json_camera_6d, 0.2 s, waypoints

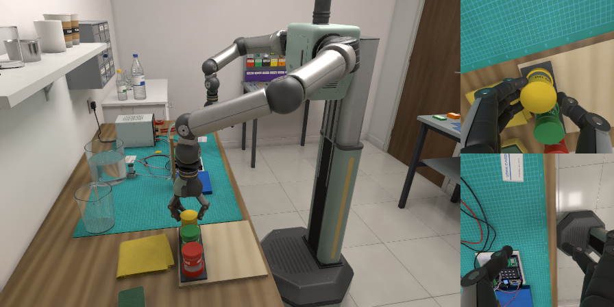R -93 -141 1648, -1 91 42, 99 -6 14, 80, tips 0 -50 145, 23 102 129, 0 48 146, -23 102 130. L -138 201 1015, -6 90 44, 98 12 -12, 55, tips 0 39 144, 23 -23 145, 0 -34 147, -23 -27 146. Base. Camera 710, 1 -91 -42
{"right": {"position": [-0.093, -0.141, 1.648], "rotation": [-0.154, -0.418, 0.895, 0.988, -0.058, 0.143], "gripper": 0.080, "thumb": [0.000, -0.050, 0.145], "index": [0.023, 0.102, 0.129], "middle": [0.000, 0.048, 0.146], "ring": [-0.023, 0.102, 0.130]}, "left": {"position": [-0.138, 0.201, 1.015], "rotation": [0.165, -0.428, 0.889, 0.985, 0.122, -0.124], "gripper": 0.055, "thumb": [0.000, 0.039, 0.144], "index": [0.023, -0.023, 0.145], "middle": [0.000, -0.034, 0.147], "ring": [-0.023, -0.027, 0.146]}, "base": [0.000, 0.000, 0.000]}

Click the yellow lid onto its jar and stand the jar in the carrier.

{"right": {"position": [-0.094, -0.141, 1.648], "rotation": [-0.154, -0.418, 0.895, 0.988, -0.059, 0.143], "gripper": 0.080, "thumb": [0.000, -0.050, 0.145], "index": [0.023, 0.102, 0.129], "middle": [0.000, 0.048, 0.146], "ring": [-0.023, 0.102, 0.130]}, "left": {"position": [-0.137, 0.203, 1.016], "rotation": [0.165, -0.429, 0.888, 0.985, 0.120, -0.125], "gripper": 0.054, "thumb": [0.000, 0.037, 0.144], "index": [0.023, -0.024, 0.145], "middle": [0.000, -0.035, 0.147], "ring": [-0.023, -0.028, 0.146]}, "base": [0.000, 0.000, 0.000]}
